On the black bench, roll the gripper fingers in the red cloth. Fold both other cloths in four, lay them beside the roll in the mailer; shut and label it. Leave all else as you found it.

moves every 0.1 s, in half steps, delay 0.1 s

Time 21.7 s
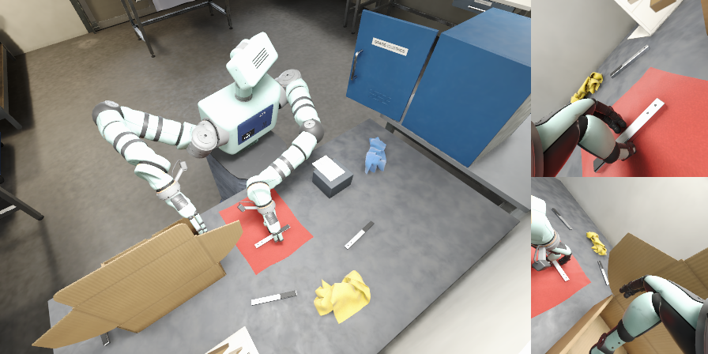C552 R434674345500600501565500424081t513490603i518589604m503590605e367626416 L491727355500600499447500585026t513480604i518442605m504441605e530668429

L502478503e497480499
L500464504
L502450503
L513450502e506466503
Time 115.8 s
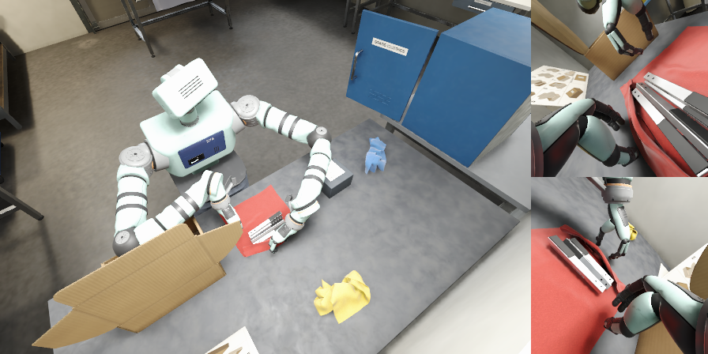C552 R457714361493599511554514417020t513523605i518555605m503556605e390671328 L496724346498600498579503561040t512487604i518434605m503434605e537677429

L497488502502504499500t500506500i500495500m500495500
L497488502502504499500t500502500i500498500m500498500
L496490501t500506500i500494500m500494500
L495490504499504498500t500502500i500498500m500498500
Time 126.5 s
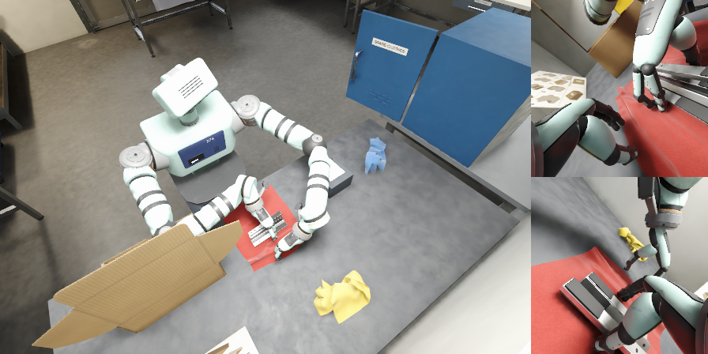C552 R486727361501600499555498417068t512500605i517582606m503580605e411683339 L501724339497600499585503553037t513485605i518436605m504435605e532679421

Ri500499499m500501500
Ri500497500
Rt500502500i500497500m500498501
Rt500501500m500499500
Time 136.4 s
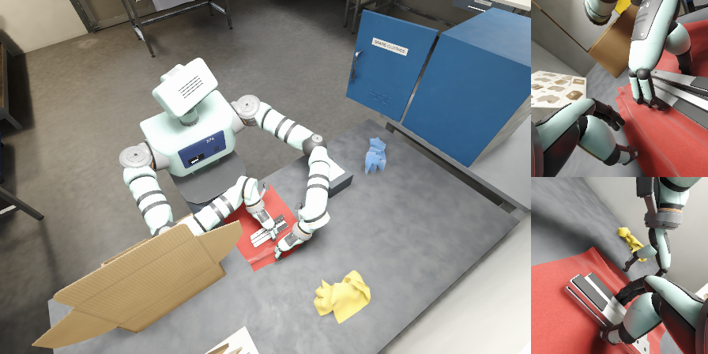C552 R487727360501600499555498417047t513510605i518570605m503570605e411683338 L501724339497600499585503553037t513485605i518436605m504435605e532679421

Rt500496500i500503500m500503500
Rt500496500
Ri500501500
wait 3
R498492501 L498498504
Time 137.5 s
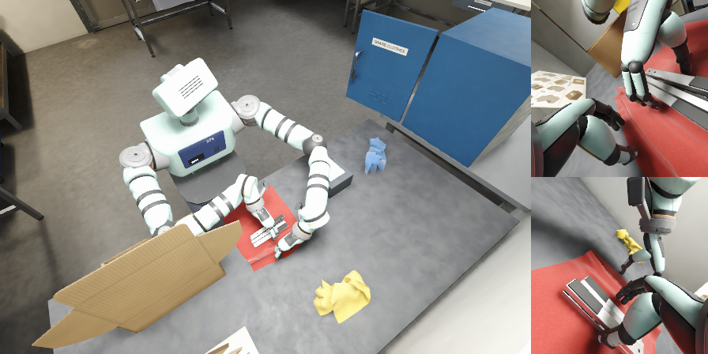C552 R487722360501600499555498417054t513506605i518573606m503573605e412681338 L501725339497600499585503553037t513485605i518436605m504435605e532680422

R478466501501498502500t500503500i500498500m500497500 L497500502
R456472501505498504500t500503500m500499500 L497502502
R436480499506498505500t500507500i500496500m500498500 L497502502
R428484498506496505500t500503500i500496500m500497500 L497502502
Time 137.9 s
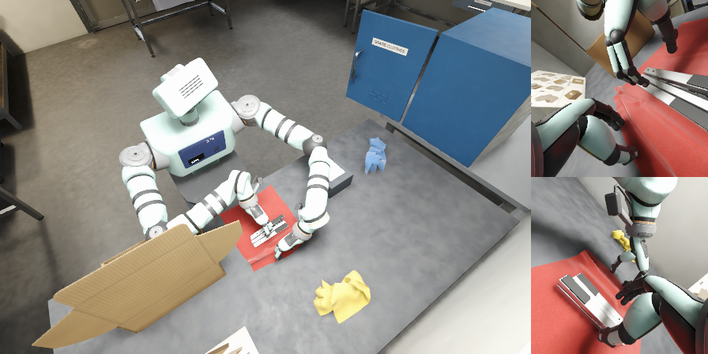C552 R478717360499600501556502417049t513509605i518571606m503571605e405676334 L501726339497600499585503553037t513485605i518436605m504435605e532680422

R426486499508496507500t500503500i500498500m500498500 L497504502
R427486500508498507500i500499500m500498500 L498504501e498498497
R427484500508498507500t500504500i500495500m500495500 L498504501
R430484501508496507500 L500504503
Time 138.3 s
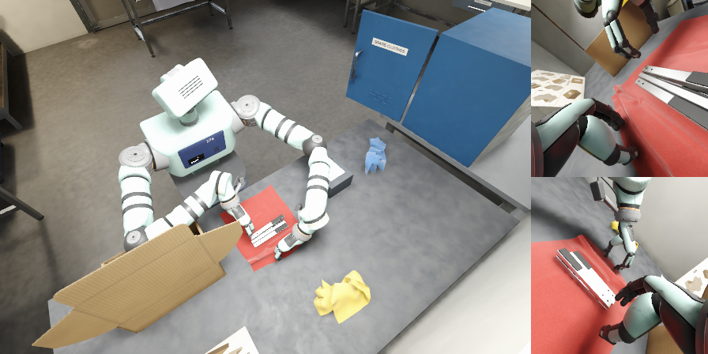C552 R462714359496600507558508419043t513512605i518567606m503568605e392672329 L501727339497600499585503553037t513485605i518436605m504435605e532680422

R434488500508496507500i500498500m500499500e443496488 L497504502
R452490499506498505500t500507499i500496499m500498499e457500493 L498504501t500501500
R470494500504500505500t500501500i500498500m500499500e475500497 L498506501
R486496501t500504499i500496499m500497499
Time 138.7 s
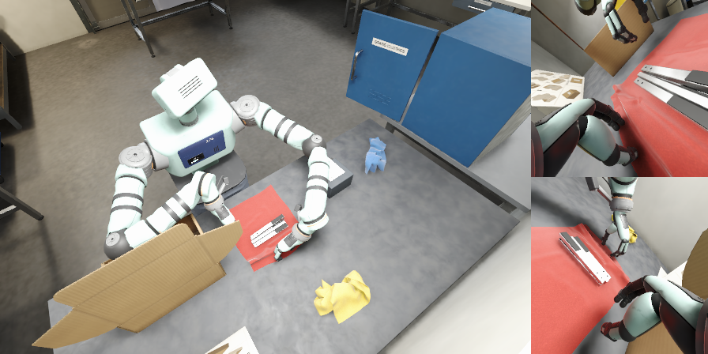C552 R451712360492599511559513421033t513518604i518562605m503564605e383671327 L501727339498600499585503553038t512486604i518436605m504435605e532680422

Rt500498500i500500501m500498500
R500498500i500501500
hold
hold
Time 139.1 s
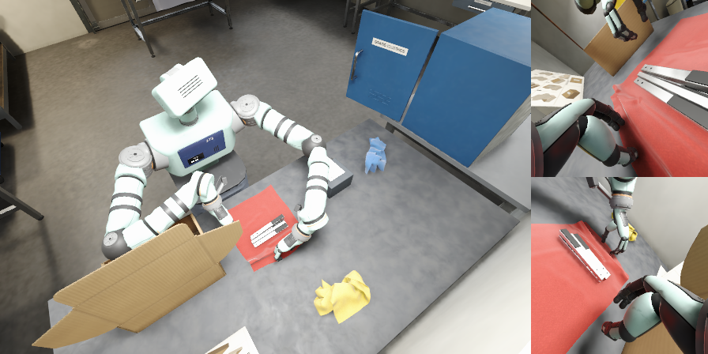C552 R451712359492599511559514421034t513516604i518563605m503563605e382671327 L501728339498600499585502553038t512486604i518436605m504435605e532680422

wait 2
R501498502
hold
Lt501499500
hold
R500496500 Lt501499501
Lt501497500i500502500m500501500
Lt501489499i500507499m500504499
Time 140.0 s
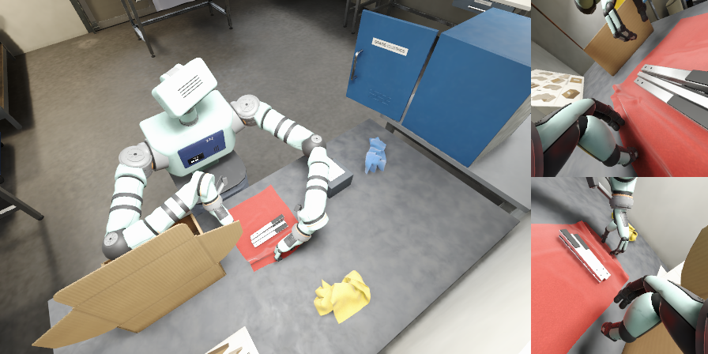C552 R451712359492599511559514421034t513516604i518563605m503563605e383671327 L501727339498600499585502553038t512486605i518436605m504435605e532680422

Lt502481496i500512498m500507499
Lt502480495i499512497m500507498
Lt502483495i499511497m500507498
Lt500494499i500505499m500504500
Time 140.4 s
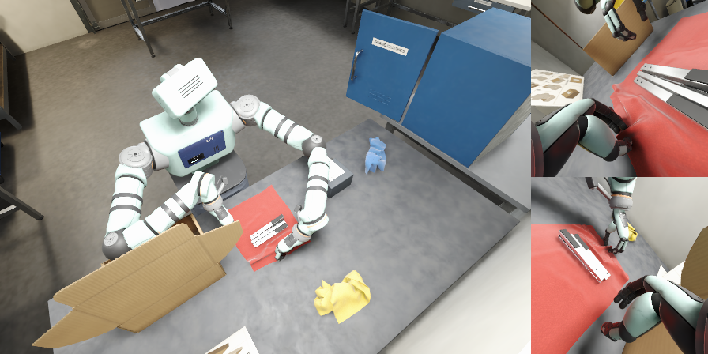C552 R451712359491599511559514421034t513516604i518563605m503563605e383671327 L501728339498600499585503553008t514467600i517449603m504443603e532681422

Lt499502502i500500501
Lt499507503i500497502m500500502
R500498503 Li500497502
Lt499506502i500497501m500499501
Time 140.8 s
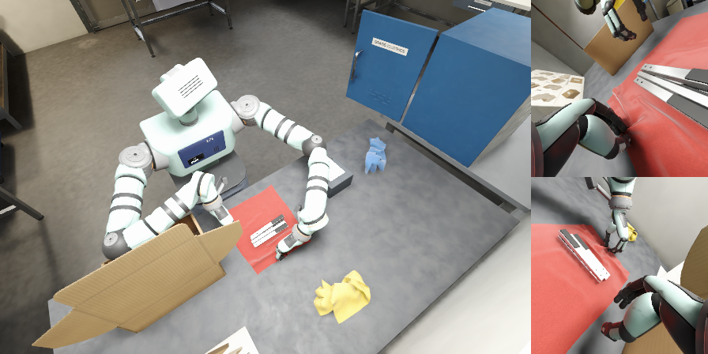C552 R451712359492599511559514421034t513516604i518563605m503563605e383671327 L501728339497600499585503553009t514469602i517449604m504445604e532681422

Lt499508502i501494501m500497501
Lt499510502i501492501m500496501
Lt499511502m500496501
Lt499511502i500495501m500497501
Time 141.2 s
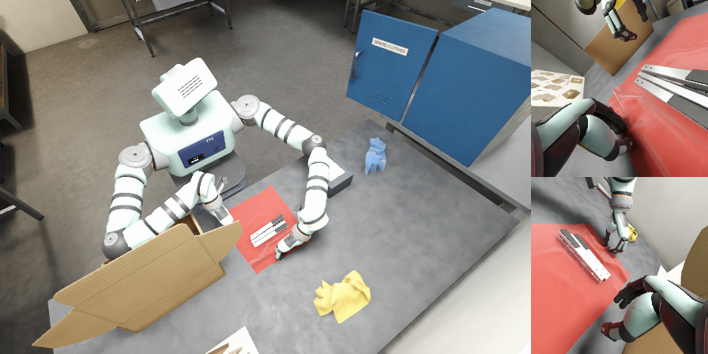C552 R451712359492599511559514421034t513516604i518563605m503563605e383671327 L501728339497600499585503553017t513473603i518443605m504443605e532680422

Lt500508502i500500501m500500501
Lt500504501i499500500m500499500
Lt501497500i500503499m500501499
Lt501491499i500506499m500503499
Lt501488497i500508498m500505499
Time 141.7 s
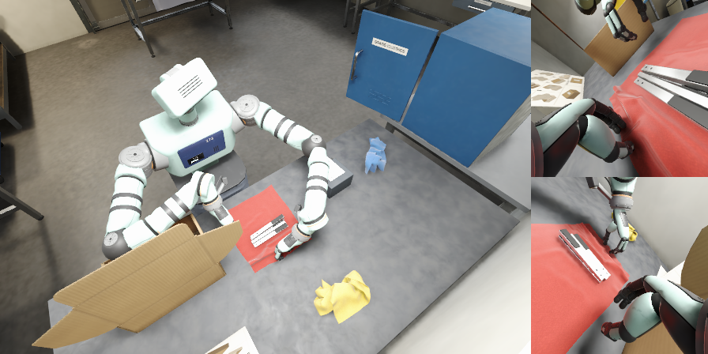C552 R451712359492599511559514421034t513516604i518563605m503563605e383671327 L501728339498600499585503553021t513476604i518442605m504442605e532680422

Lt502481493i499512496m500507498
Lt503478490i499515494m500509497
Lt502483492i500511496
Lt502487494i500509497
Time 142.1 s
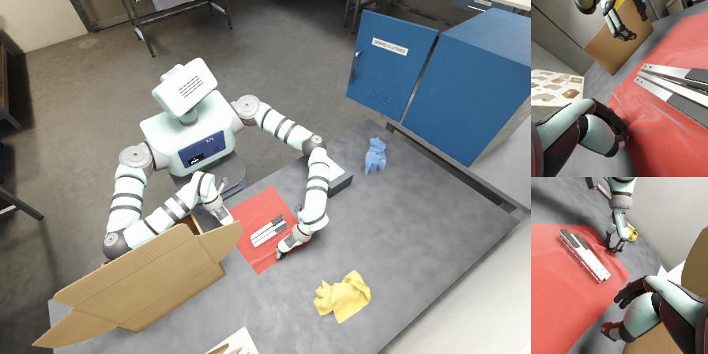C552 R451712359491599511559514421034t513516604i518563605m503563605e383671327 L501728339497600499585503553000t514462600i517451602m504450602e532681422

Lt502485493i500512496m500504499
L500500503m500503500
Lt502484492i499514495m500504499
Lt502483492m500504499
Lt502482491i499515494m500505499
Li499516494
Lt502481490i499517493m500505498
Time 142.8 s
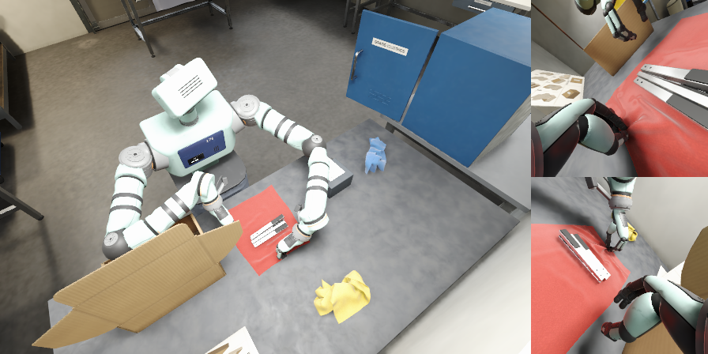C552 R451712359492599511559514421034t513516604i518563605m503563605e383671327 L501728339497600499585503553000t514461601i518450604m503454603e532681422

hold
Lt503480489m501505498
Li500518492
hold
hold
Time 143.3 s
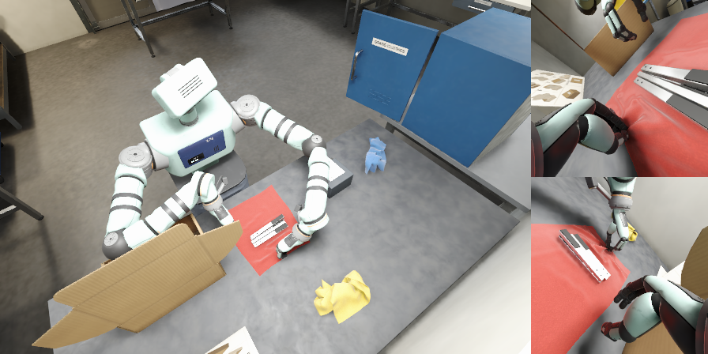C552 R451712359492599511559514421034t513516604i518563605m503563605e383671327 L501728339497600499585503553000t515460601i520451604m504455603e532681422

Lt501481489i495516493m500505498
Li493514494
Li493512495
Li494512494m500506497
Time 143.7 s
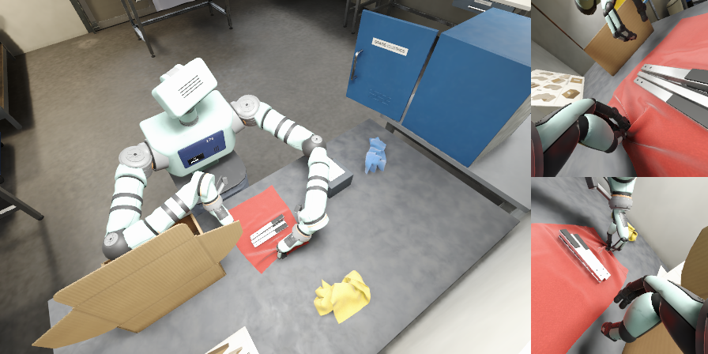C552 R451712359492599511559514421034t513516604i518563605m503563605e383671327 L501728339497600499585503553000t510457599i519454604m503453604e532680422

Lt506484491i498515492
hold
Li498514493
hold
hold
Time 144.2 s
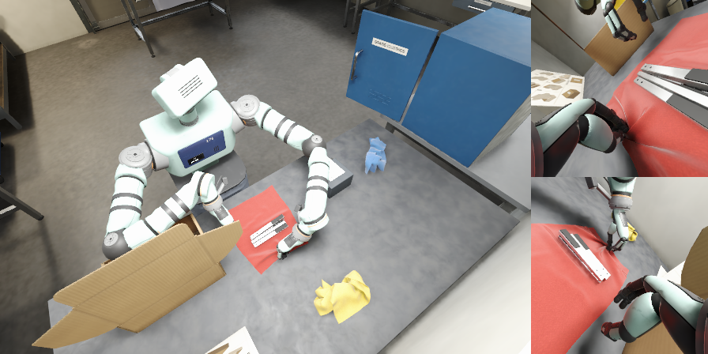C552 R451712359491599511559514421034t513516604i518563605m503563605e383671327 L501728339497600499585503553000t508456599i517456603m503453604e532681422

hold
hold
Lt508484491
hold
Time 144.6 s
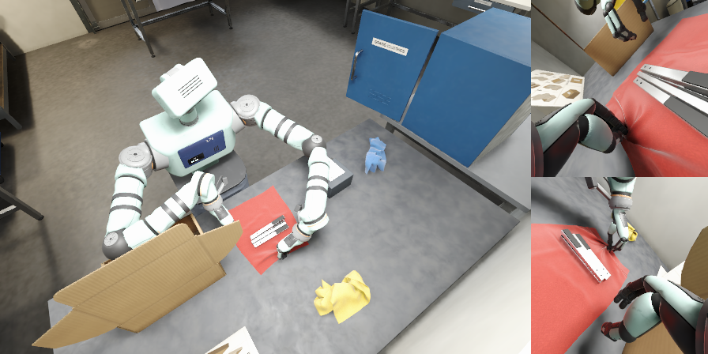C552 R451712359491599511559514421034t513516604i518563605m503563605e383671327 L501728339497600499585503553000t507456599i515456603m503452604e532681422

L498500501
L498498501
L498492501m501509496
L500488503
L500484503
L498482504
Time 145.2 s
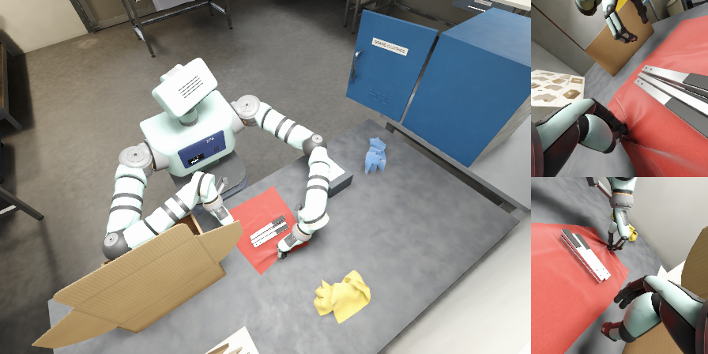C552 R451712359491599511559514421034t513516604i518563605m503563605e383671327 L501726339497600499585503553000t506456599i515456603m502452605e533679422

L496480505499500498500
L495480506496500498500
L494478509495500496500
L491478512495500496500
